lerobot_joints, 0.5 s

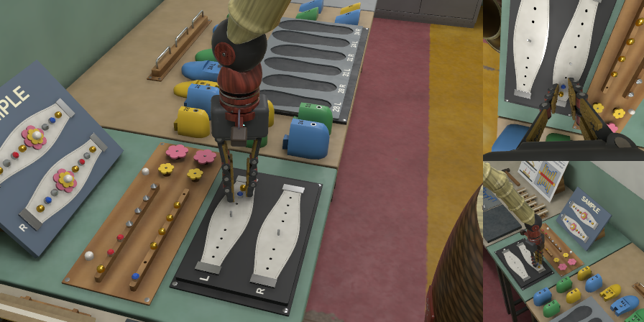R joints 18 23 37 93 0 27 56, 533 -166 39, 0 0 -100, 96 27 0, 21. Torso joints 254. Camera 362 523 651, 19 -77 -62, -97 -23 0
{"j1.pos": 18.5, "j2.pos": 22.7, "j3.pos": 37.0, "j4.pos": 93.4, "j5.pos": 0.2, "j6.pos": 26.7, "j7.pos": 55.8, "grip.pos": 16, "t1.pos": 254.4}

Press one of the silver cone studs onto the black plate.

{"j1.pos": 17.2, "j2.pos": 22.0, "j3.pos": 35.1, "j4.pos": 92.3, "j5.pos": 0.2, "j6.pos": 30.5, "j7.pos": 57.1, "grip.pos": 16, "t1.pos": 254.4}
